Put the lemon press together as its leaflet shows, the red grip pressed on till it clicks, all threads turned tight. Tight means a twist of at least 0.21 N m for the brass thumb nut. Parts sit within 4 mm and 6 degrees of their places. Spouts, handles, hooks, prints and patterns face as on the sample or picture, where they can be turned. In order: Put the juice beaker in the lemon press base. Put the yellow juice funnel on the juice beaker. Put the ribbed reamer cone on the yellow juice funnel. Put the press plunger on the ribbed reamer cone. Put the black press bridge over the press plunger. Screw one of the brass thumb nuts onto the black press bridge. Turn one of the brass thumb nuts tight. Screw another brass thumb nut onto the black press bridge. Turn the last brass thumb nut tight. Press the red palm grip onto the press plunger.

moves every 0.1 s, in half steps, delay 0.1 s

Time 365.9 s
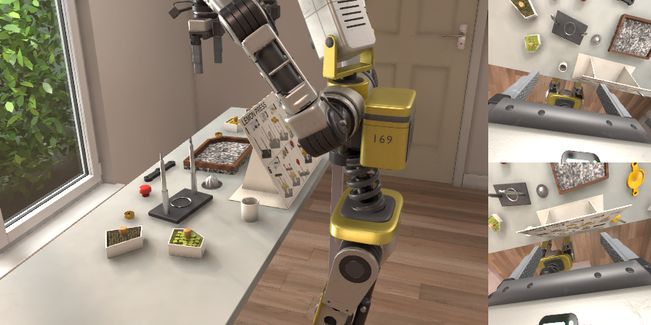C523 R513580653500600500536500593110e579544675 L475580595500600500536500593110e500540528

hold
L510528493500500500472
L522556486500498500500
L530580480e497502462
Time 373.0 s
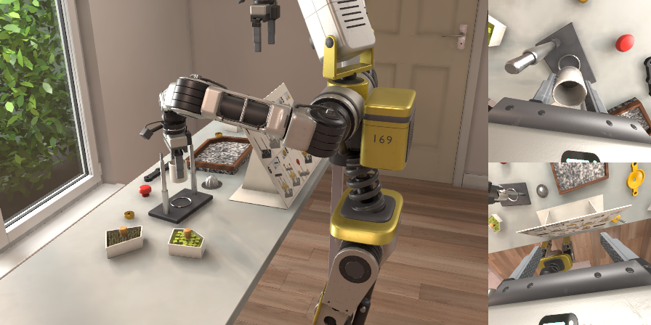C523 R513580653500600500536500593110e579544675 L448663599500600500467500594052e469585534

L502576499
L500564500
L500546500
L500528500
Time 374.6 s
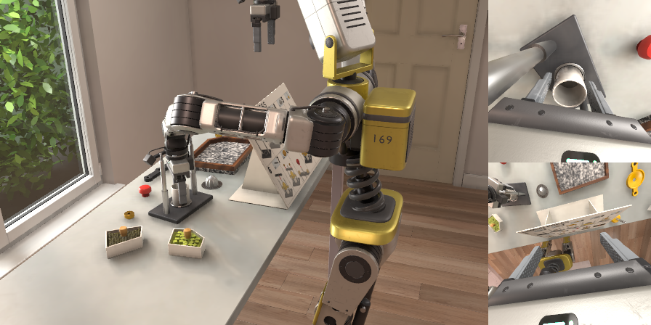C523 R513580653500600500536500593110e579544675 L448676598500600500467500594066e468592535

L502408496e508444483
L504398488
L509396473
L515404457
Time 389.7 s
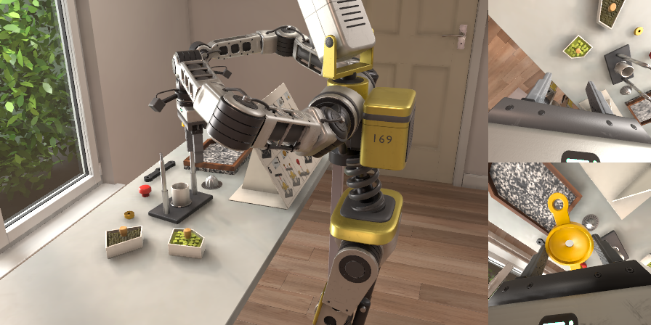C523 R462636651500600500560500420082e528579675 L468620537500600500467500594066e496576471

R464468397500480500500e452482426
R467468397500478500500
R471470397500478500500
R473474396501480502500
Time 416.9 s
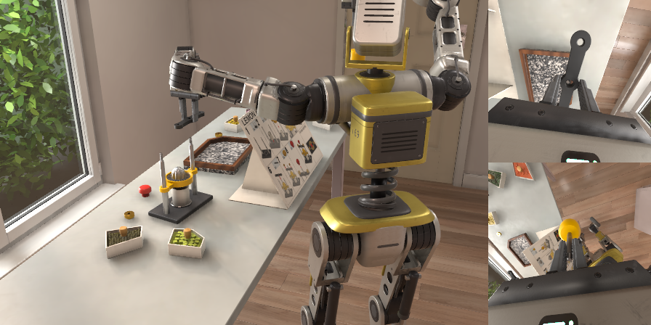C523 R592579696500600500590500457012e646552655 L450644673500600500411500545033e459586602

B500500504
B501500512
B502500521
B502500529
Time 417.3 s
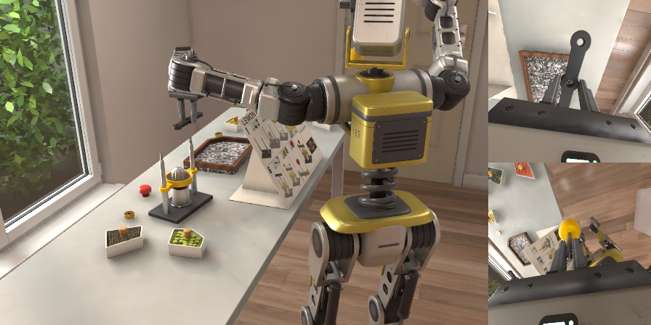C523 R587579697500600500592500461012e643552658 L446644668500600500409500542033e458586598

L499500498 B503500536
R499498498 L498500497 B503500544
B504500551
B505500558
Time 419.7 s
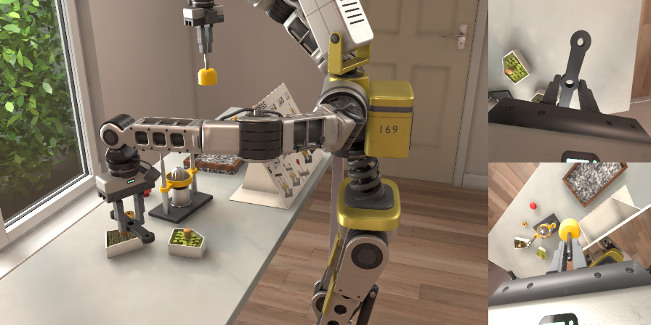C523 R468579636500600500573500568012e525552671 L438644495500600500426500433033e508587477

R499500503 B502500520
L499498503 B501500511
R502498503 L499498503500502500500
hold
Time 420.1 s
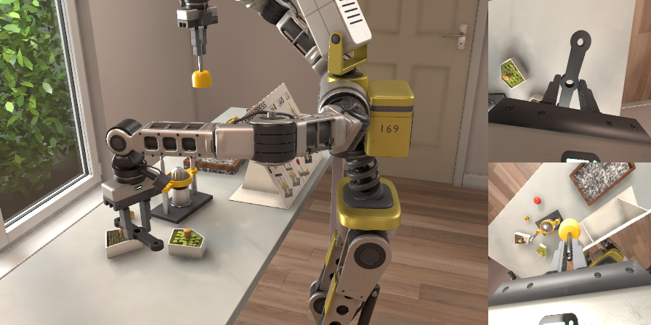C523 R466579632500600500570500571012e522552669 L441644490500600500428500431033e512586475

L500500500
hold
hold
hold
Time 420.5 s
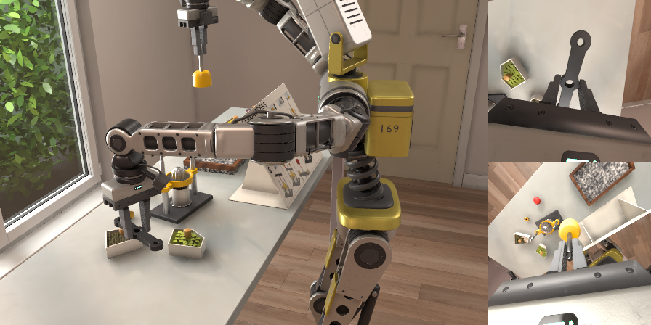C523 R466579632500600500570500571012e522552669 L441644490500600500428500431033e511586475

R488518477
R475538450500498500500
R463554428500496500500
R459560422500496500500
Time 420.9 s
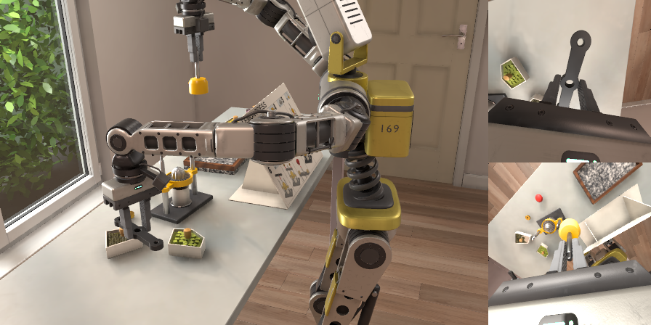C523 R461586624500600500569500572012e517554664 L441644490500600500428500431033e511586475

R458566420500496500500
R459572422500496500500
R463580428500496500500
R468588440500496500500
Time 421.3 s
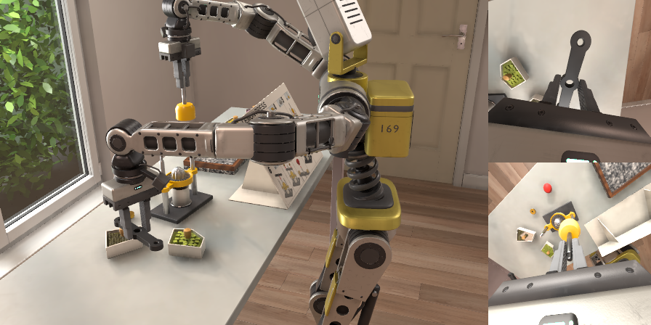C523 R453602607501600500567500574012e508562651 L441644490500600500428500431033e511586475

R475596454497496499500e473540470
R481600467497496499500
R490586480
R497564492500498500500
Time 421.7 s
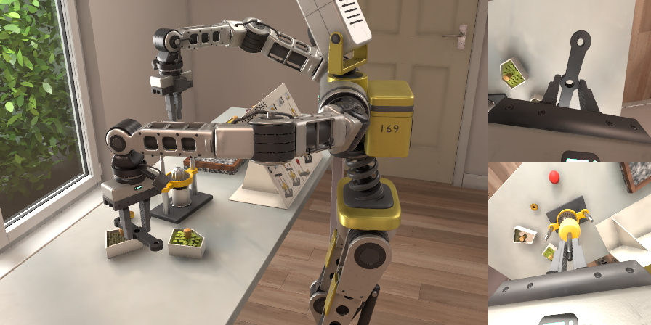C523 R448622599501600499565500576012e503571646 L441644490500600500428500431033e511587475

R500532500
R501510502
hold
hold
R499516498501500502500
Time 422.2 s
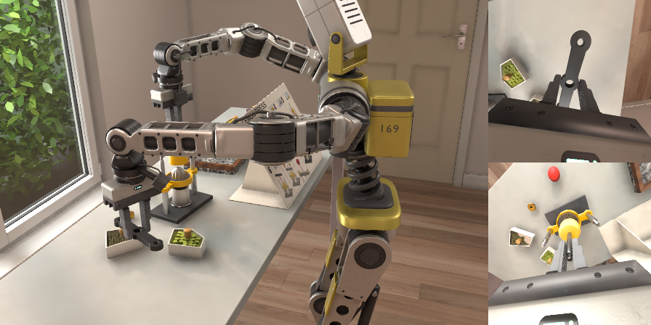C523 R448627599501600499565500576012e502573647 L441644490500600500428500431033e511587475

R498536497502500503500
R499546498504500502500
R499544498
R502534499
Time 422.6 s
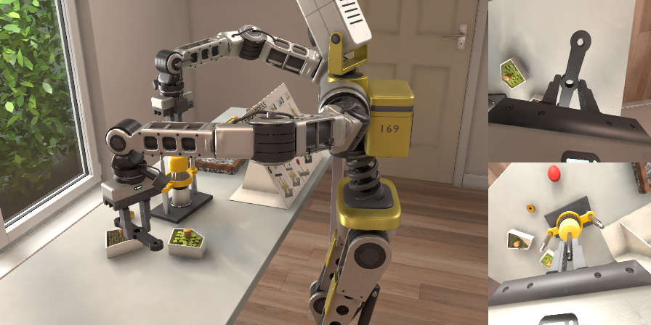C523 R448634599500600501565500576012e501576647 L441644490500600500428500431033e511587475

R502522499
R500508500
hold
hold
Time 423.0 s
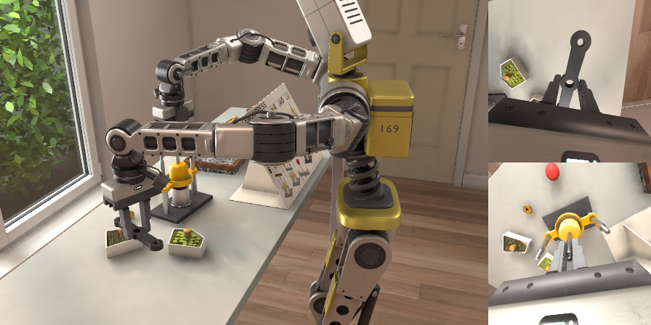C523 R448639599500600501565500576012e501577648 L441644490500600500428500431033e511587475

R500500500500500500523
hold
hold
hold
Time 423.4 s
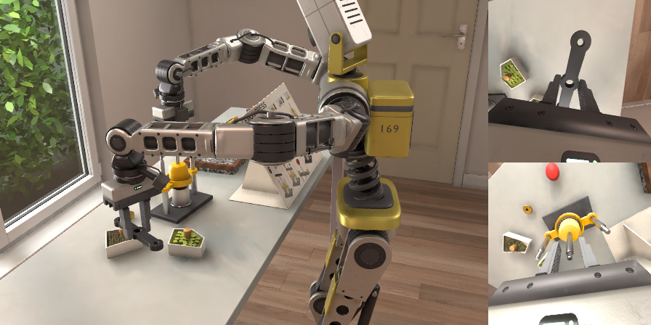C523 R448639599500600501565500576035e501577648 L441644490500600500428500431033e511587475

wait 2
R501468502
R501434502
R506406501
R511398502e522452490
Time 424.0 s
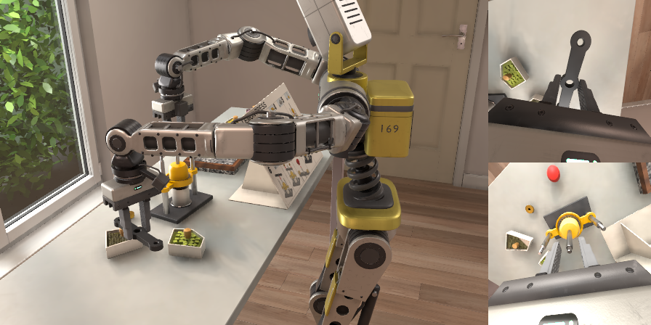C523 R449627599500600501565500576035e502573647 L441644490500600500428500431033e511587475

R523394509
R534398512
R532416513
R524440508
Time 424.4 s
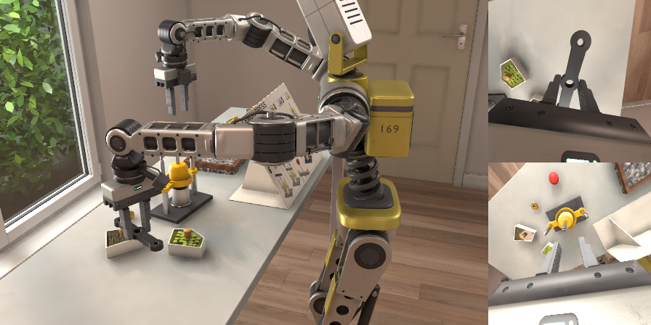C523 R453607601499600501565500576035e508562648 L441644490500600500428500431033e511587475

R512470504
hold
hold
hold
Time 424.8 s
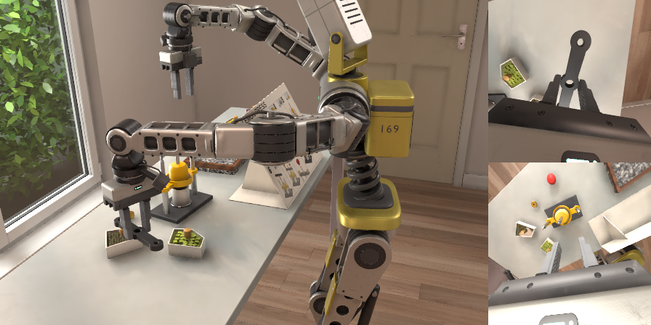C523 R456602601499600501565500576035e509560648 L441644490500600500428500431033e511587475

hold
hold
R500500500 B496500496
B486500484
B471501467
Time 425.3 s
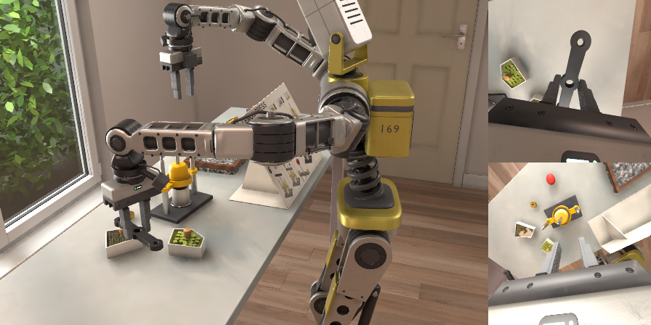C523 R458602603500600501566499575035e512561649 L441644492500600500427500432033e512587476

R507496503 L504496502 B457502452
L502496503 B447503441
R504498502 B442503435
L501498502 B441503435
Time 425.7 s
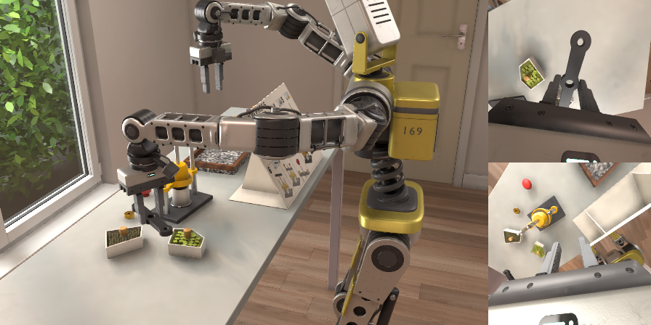C523 R483602618500600501578500563035e544560654 L448644511500600500416500445033e514586484

B446503440
B455503449
L496502498 B467502462
R494502499 B482500479
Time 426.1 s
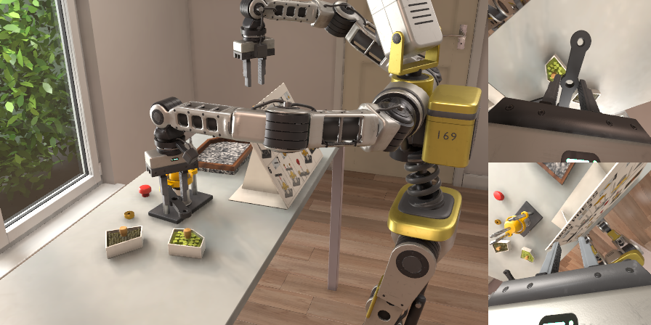C523 R509602627500600501586500550035e574560654 L458643527499600500409499458033e519586490

R496502498 L497502499 B498500495
L499502498 B514500505
B529500511
B542500515
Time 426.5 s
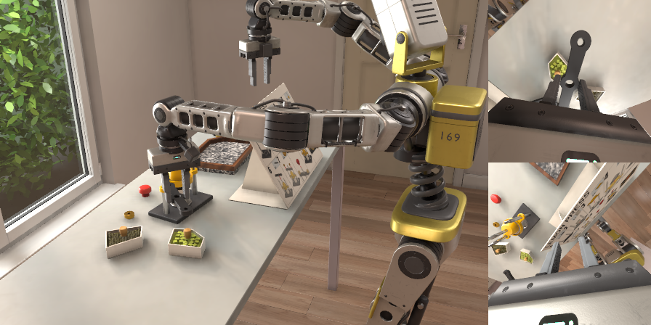C523 R505601628500600501586500550035e570560656 L454644528499600500409499458033e516587491

R495502503 B552501518
B558501519
B560501521
L499500498 B560501521
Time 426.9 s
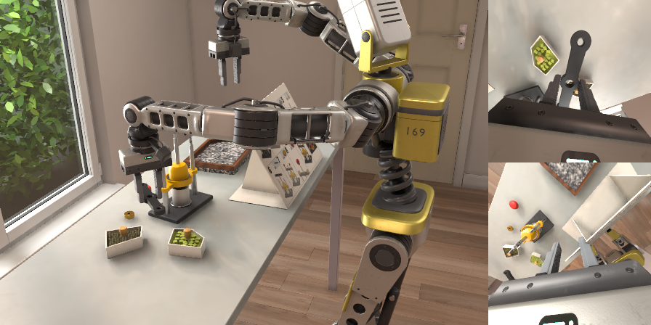C523 R480602633500600501583500555035e544561663 L435644530500600500412500453033e499587496

B555501519
L500500500 B547501516
B536501512
B522500508
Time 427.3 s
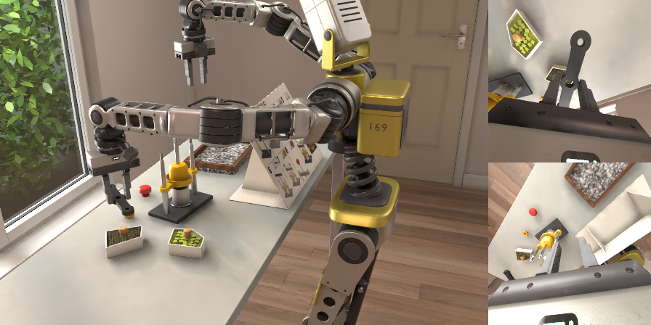C523 R458602635500600501581499559035e521561669 L419644530500600500414500449033e484587499

B508500503
hold
hold
hold
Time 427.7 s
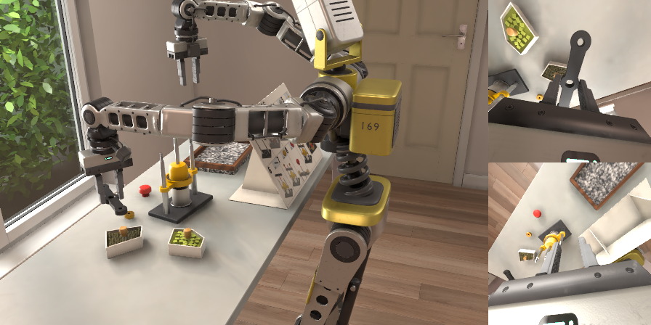C523 R457602635500600501580500560035e519561669 L418644530500600500414500448033e483587500

hold
hold
hold
R528496510 L510490522500510500500
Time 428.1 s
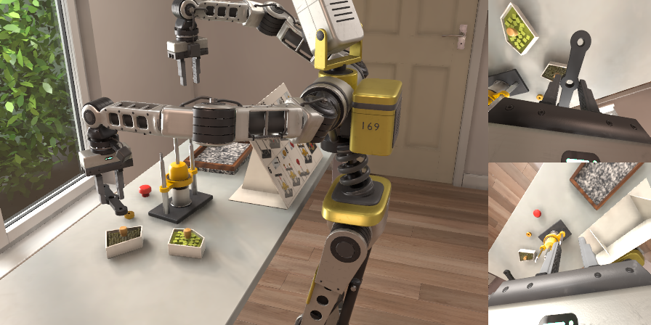C523 R457602635500600501580500560035e519561669 L418644530500600500414500448033e483587500

R557490522 L520478546500520500500
R584484534 L532466568500530500500
R596482538 L536462577500534500500
R600482537 L536464582500536500500
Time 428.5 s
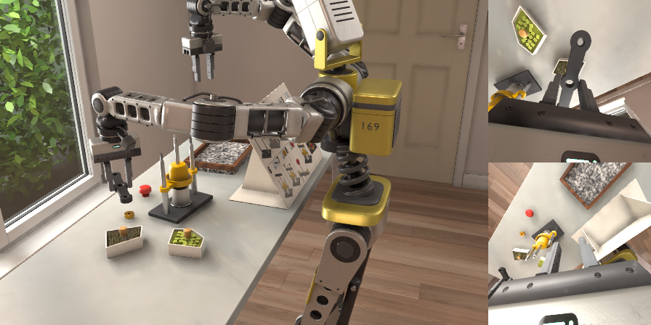C523 R472599641499600501580500560035e530556684 L423638543499600500406499466033e482584501

R600482540e577482567 L536464582500536500500
R600482540e578486562 L536464582500536500500
R598484537e575494557 L536462582500536500500
R582486531e562502544 L536462582500536500500
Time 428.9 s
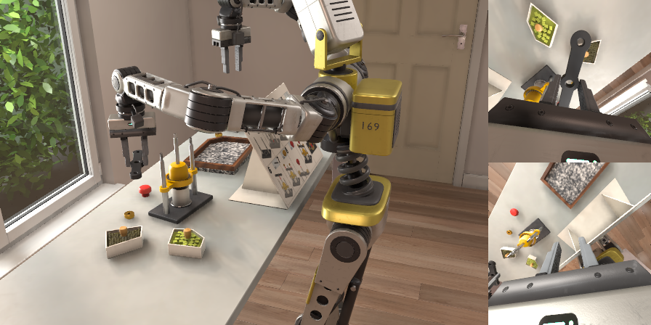C523 R493596649499600501580500560035e546553698 L431630560499600499400499492033e480579507

R557490522e546504530 L536462582502536499500e487472539
R529494512 L535464580502534499500e488470544
R509498503 L535466580500534500500
L536470582500536500500
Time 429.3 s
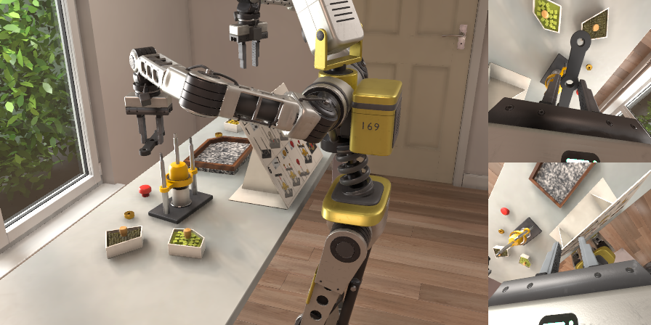C523 R501594653500600501580500560035e552554702 L439623577499600500402499518033e477574516

R500500500 L537474583500536500500
L538484585500536500500
L535498580500534500500
L524518556502526499500
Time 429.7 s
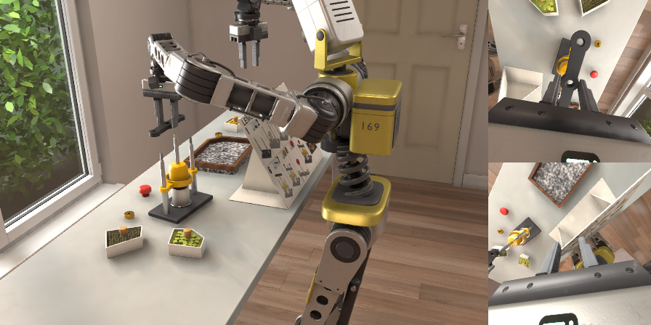C523 R501594653500600501580500560035e552554702 L447619595499600500410499544033e474570528

L513532527502518499500e492506517
L505524508
L501508502500502500500
hold
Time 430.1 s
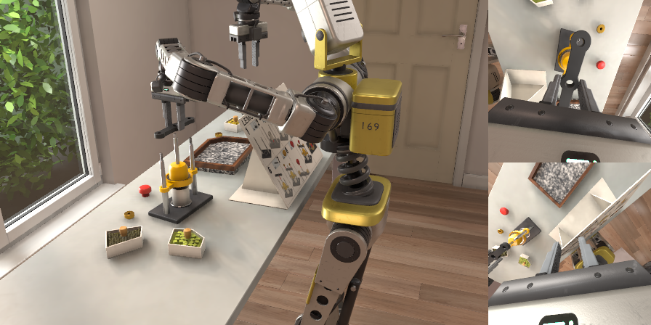C523 R501594653500600501580500560035e552554702 L448624599499600500414499551033e473571531

hold
L499514498
L499528498
L499536498
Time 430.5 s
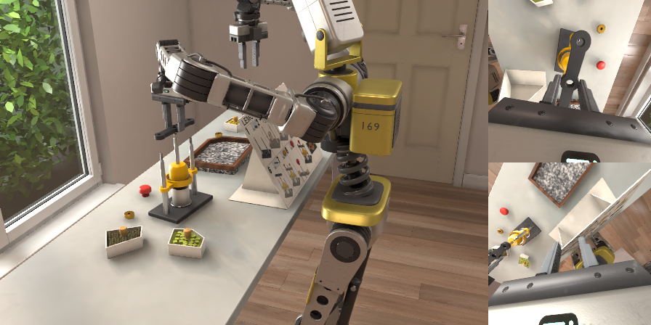C523 R501594653500600501580500560035e552554702 L448627599500600500414500551033e472573531

L499534498
L499534498
L500534500
L500536500
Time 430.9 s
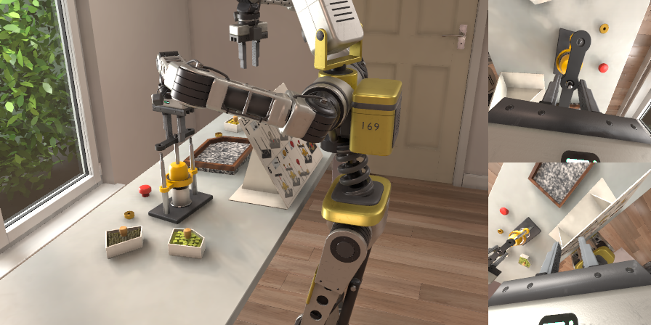C523 R501594653500600501580500560035e552554702 L448635599499600500414499551033e471576530

L500536500
L500532500
L502524499
L500514500
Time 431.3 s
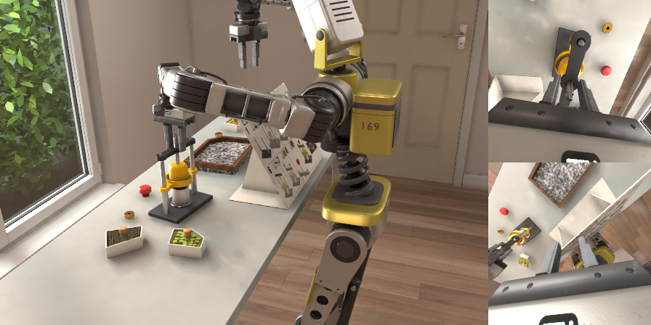C523 R501594653500600501580500560035e552554702 L448641598499600500414499551033e470579530

L500504500
hold
L500502500
L500500500
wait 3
L500500500500500500515
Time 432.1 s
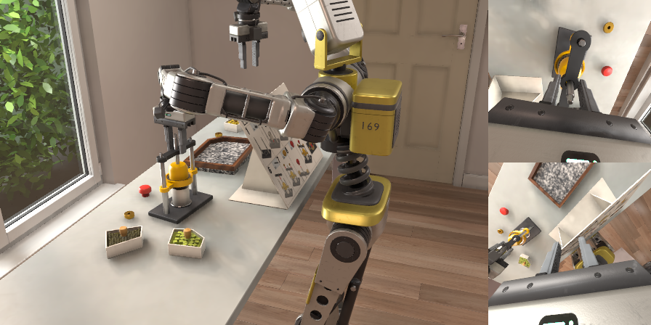C523 R501594653500600501580500560035e552554702 L448641599499600500414499551033e470579530

hold
hold
hold
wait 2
L500472500
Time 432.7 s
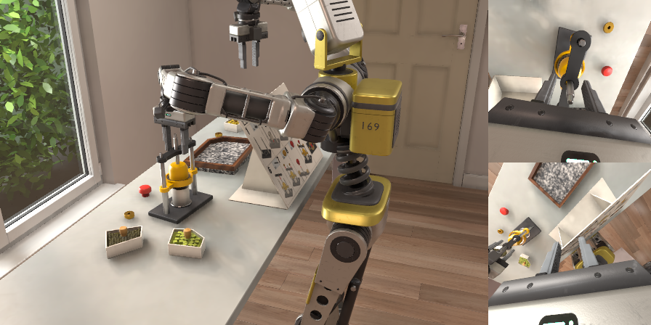C523 R501594653500600501580500560035e552554702 L448641599499600500414499551048e470579530

L500440500500500500508
L500412500
L497404502
L478414517500502500500
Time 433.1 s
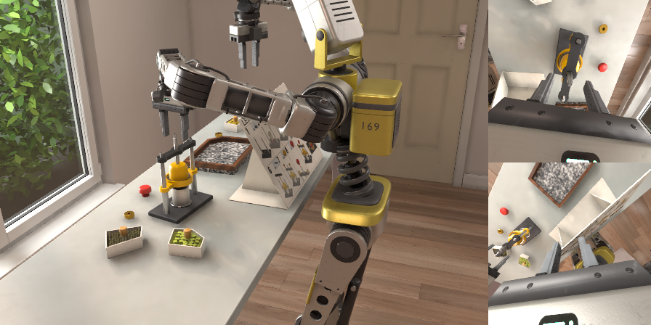C523 R501594653500600501580500560035e552554702 L448625599499600500414499551056e472573530

L455440529499504498500
L437492536
L431544533500502500500e484522556
L432578520500504500500e482536542
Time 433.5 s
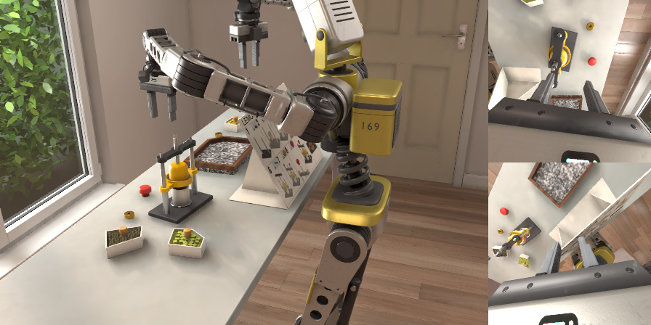C523 R501594653500600501580500560035e552554702 L436621605500600500415500553056e470573542

L438588507
L445594495501504502500
L449596488
L454594477501502502500
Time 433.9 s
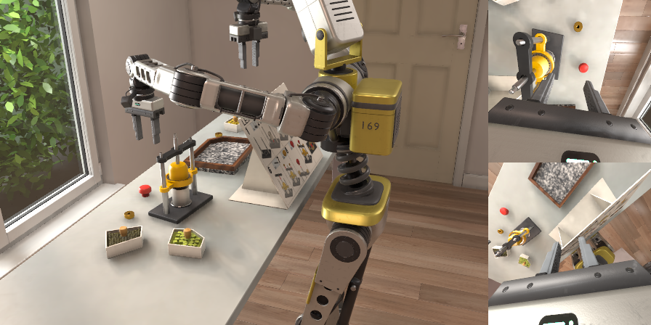C523 R501594653500600501580500560035e552554702 L424641605500600500416500555056e466583547

L458594468500502500500
L463592457500504500500
L467588450
L472584442499502503500
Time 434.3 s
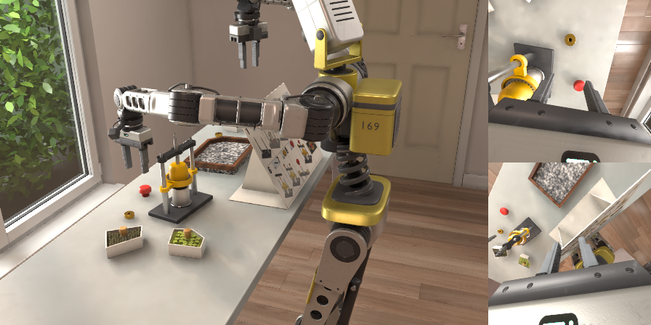C523 R501594653500600501580500560035e552554702 L416660597501600500418500557056e465594545

L478578440499502503500
L484562449500504500500
L488544460
L494522480
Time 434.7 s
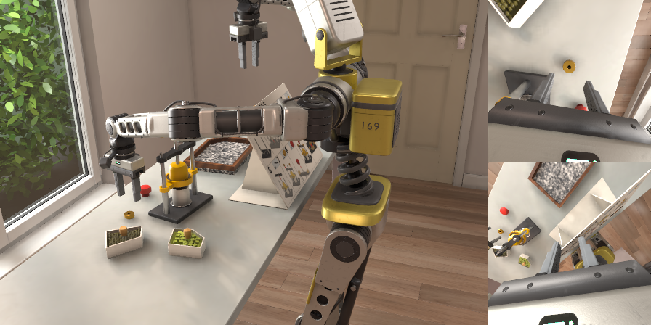C523 R501594653500600501580500560035e552554702 L412674586500600500419500558056e465601540

L500508493
hold
hold
L497526499
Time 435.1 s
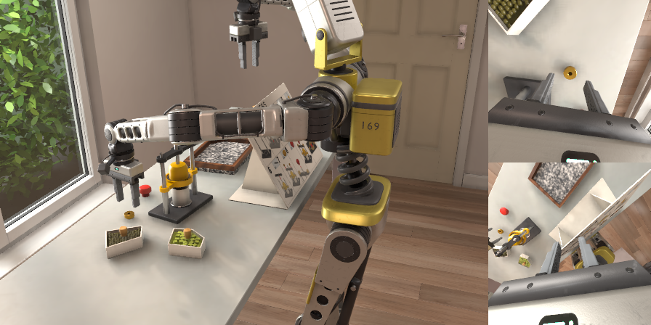C523 R501594653500600501580500560035e552554702 L412675585500600500419500558056e465602539

L496550498
L499556498
L500542500
L500524500
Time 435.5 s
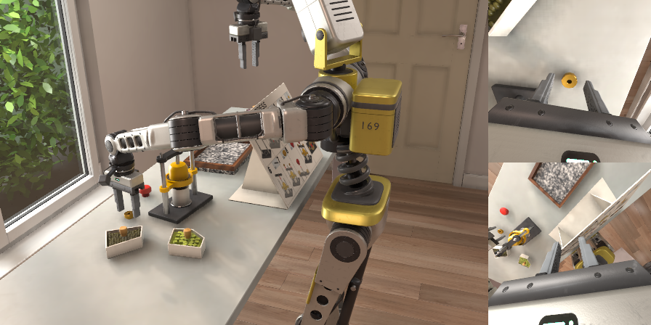C523 R501594653500600501580500560035e552554702 L412685585500600500419500558056e465607541

L500508500
L500500500
L500498500500500500463
hold
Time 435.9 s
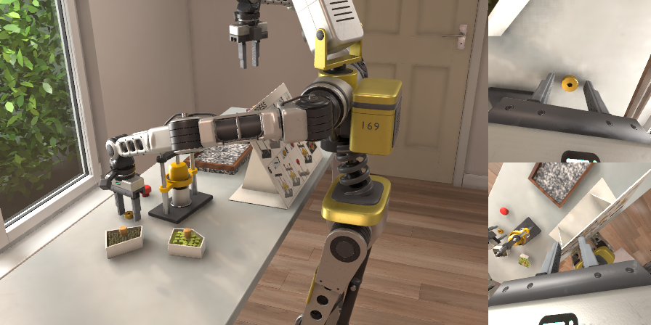C523 R501594653500600501580500560035e552554702 L412686585500600500419500558037e465608542

L500500500
hold
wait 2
L501474509500496500500
L504446521500490500500e500464500
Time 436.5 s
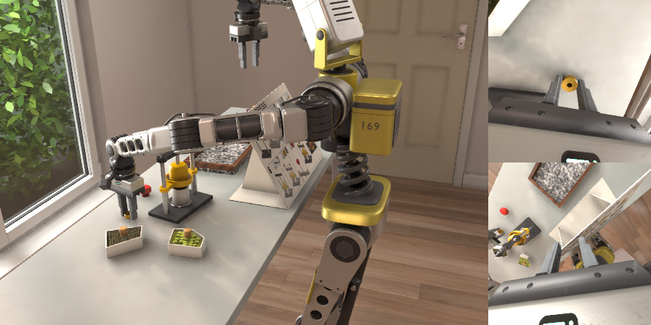C523 R501594653500600501580500560035e552554702 L412684585500600500418500558029e465607542

L510428541501482502500e496456512
L517426560500476500500e499458527
L522426571500474500500
L528428570499472498500
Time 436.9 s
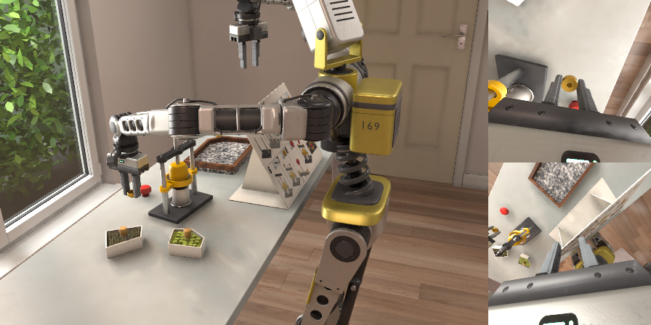C523 R501594653500600501580500560035e552554702 L415669597500600500410500544029e464598546

L537426564500472500500
L544424560500472500500
L549424554500474500500
L555424545502474499500
